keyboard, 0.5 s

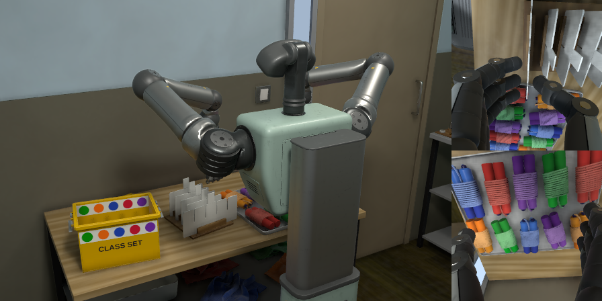R 300 688 1857, 0 100 0, -89 0 -46, 126, tips 0 -75 145, 23 74 147, 0 74 147, -23 74 147. L -61 731 1687, 1 100 0, -57 1 82, 13, tips 0 17 143, 23 -14 145, 0 -14 145, -23 -14 145. Base. Camera 963, 0 35 94, 100 1 0

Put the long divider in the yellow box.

L> d2 f9 w2 q2 z6 thumb 0 1 -1
